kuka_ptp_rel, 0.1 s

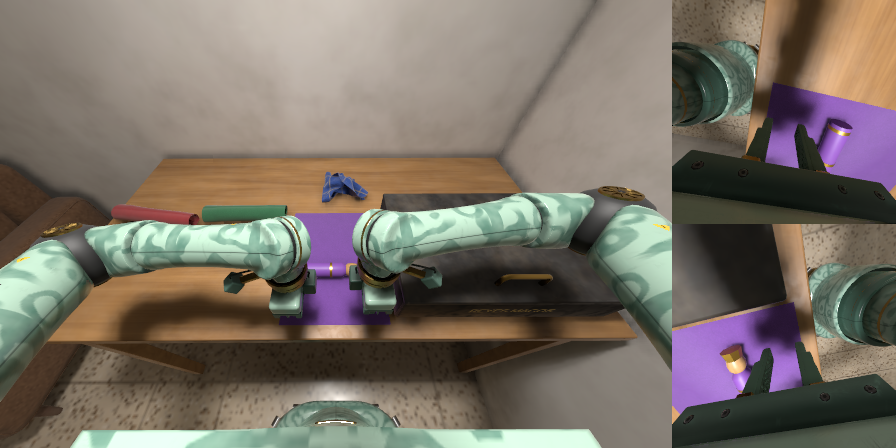R joints 85 27 -94 125 107 -107 43, 346 -69 75, 0 0 -100, -100 0 0, 32. L joints 73 29 -85 127 107 -120 46, 344 80 67, 1 0 -100, 100 0 1, 32. Torso joints 279. Base. Head 0 50. Camera 168 0 529, 64 0 -77, 0 -100 0

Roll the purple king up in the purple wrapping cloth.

R: PTP_REL {A1 -1.55, A2 0.06, A3 -0.22, A4 -0.51, A5 -1.77, A6 0.22, A7 -0.55}
L: PTP_REL {A1 -1.19, A2 0.00, A3 -0.21, A4 -0.44, A5 -1.58, A6 0.39, A7 -0.68}
